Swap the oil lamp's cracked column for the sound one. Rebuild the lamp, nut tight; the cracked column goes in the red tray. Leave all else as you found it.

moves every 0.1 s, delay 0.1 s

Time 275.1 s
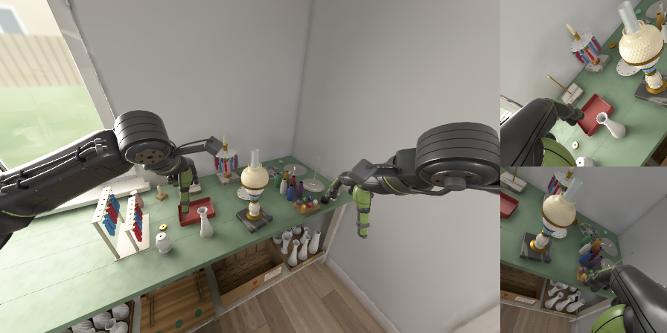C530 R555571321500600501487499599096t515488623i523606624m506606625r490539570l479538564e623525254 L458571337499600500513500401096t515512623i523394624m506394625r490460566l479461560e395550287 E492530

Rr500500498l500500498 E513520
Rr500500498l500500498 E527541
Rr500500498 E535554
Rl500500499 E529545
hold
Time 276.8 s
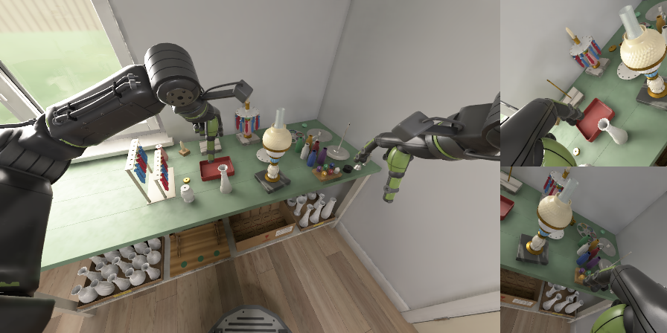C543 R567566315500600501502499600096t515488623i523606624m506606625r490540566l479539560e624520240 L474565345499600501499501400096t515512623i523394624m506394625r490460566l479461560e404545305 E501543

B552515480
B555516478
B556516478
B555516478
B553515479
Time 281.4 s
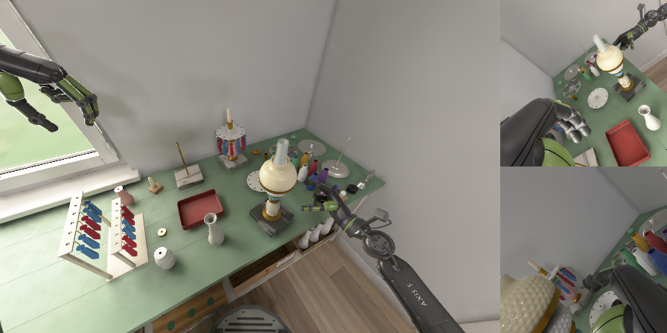C543 R548612336407507536536500593096t515488623i523606624m506606625r490540566l479539560e601616223 L410539325500600500413500451043t515482624i524424625m506424625r490460566l479461560e374547271 E501543

L501498498
R501499499
hold
R497500502 L501499499
R490503508
R483504512
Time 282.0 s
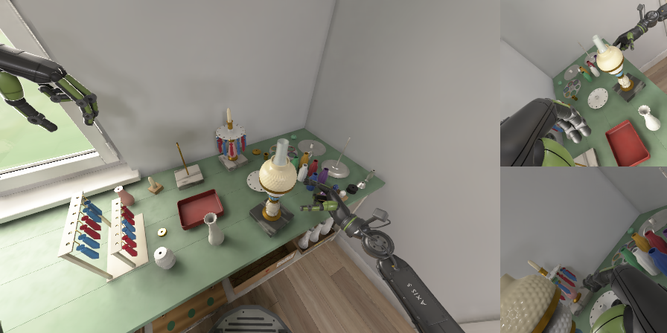C543 R546613338407507535536500593096t515488623i523606624m506606625r490540566l479539560e601617226 L410539325500600500413500451043t515482624i524424625m506424625r490460566l479461560e374547271 E501543

R479502512
R477500510
R476499509
R475499508
R474499508
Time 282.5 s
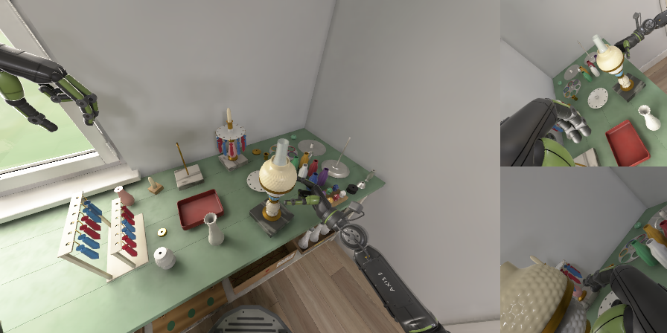C543 R533613344407507536536500593096t515488623i523606624m506606625r490540566l479539560e593623233 L410539325500600500413500451043t515482624i524424625m506424625r490460566l479461560e374547271 E501543

R476499508
R480498507
R486499504
hold
R500499499
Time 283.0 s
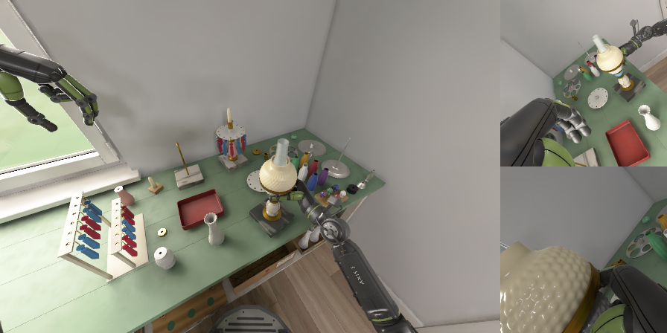C543 R524614347407507536536500593096t515488623i523606624m506606625r490540566l479539560e582628237 L410539325500600500413500451043t515482624i524424625m506424625r490460566l479461560e374547271 E501543

hold
hold
Rt500505501i500492501m500495500
hold
Ri501493501m500495500
Rt500507500i501495500m500495500
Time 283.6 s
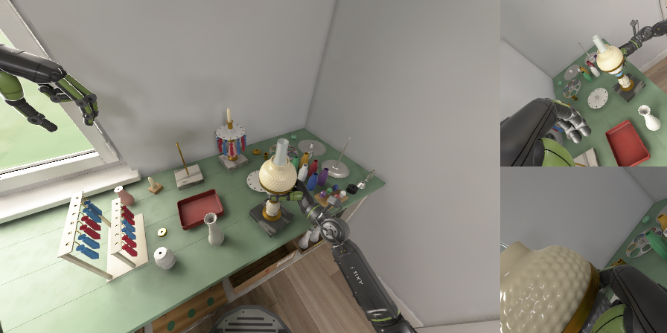C543 R524614347407507536536500593093t515492624i523598625m506602625r490540566l479539560e582628237 L410539325500600500413500451043t515482624i524424625m506424625r490460566l479461560e374547271 E501543

Ri500495500m500495500
Rt500506500i500496500m500495500
Rt500506500i500501500m500495500
Rt500507500i500501500m501495500
Rt500502500m501495500
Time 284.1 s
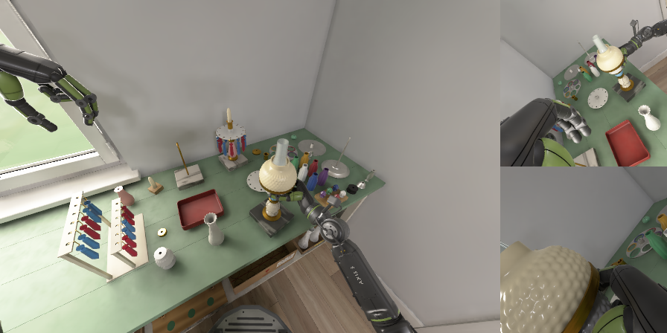C543 R524614347407507536536500593079t515500624i524594625m506594625r490540566l479539560e582628237 L410539325500600500413500451043t515482624i524424625m506424625r490460566l479461560e374547271 E501543

Rt500502500m501500500
Rt501523500i499490501m500490500r500500499l500500498
Rt502544493i499479500m499480497r500500497
Rt504558484i498471498m499471494l501500497
Rr500500497
Rt505557483i498470498m500470494r500500497l501501497
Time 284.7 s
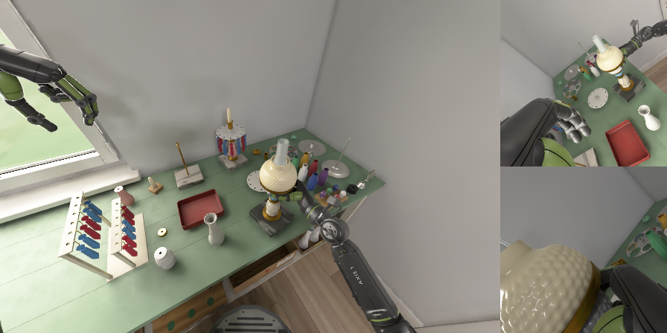C543 R524614347407507536536500593072t515505624i524592625m505592625r490541563l479539557e582628237 L410539325500600500413500451043t515482624i524424625m506424625r490460566l479461560e374547271 E501543

hold
Rr500500497l500500498
Rr499500497l500500498
hold
R501493500r500501498l500501498
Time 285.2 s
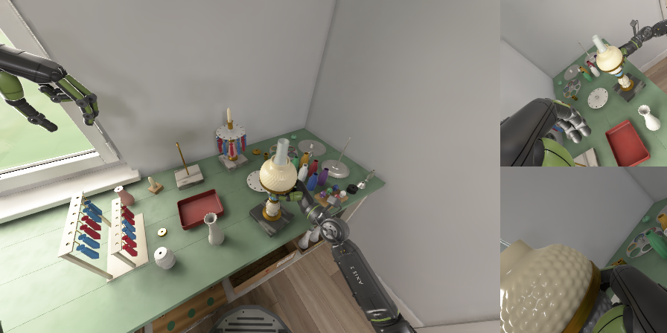C543 R524614347407507536536500593072t515505624i525592625m505592625r490540558l479540553e582628237 L410539325500600500413500451043t515482624i524424625m506424625r490460566l479461560e374547271 E501543

R501483500
R502473500501500500500
R504467500r499501499l500501499
R509466502502501500500
R514470504501502500500
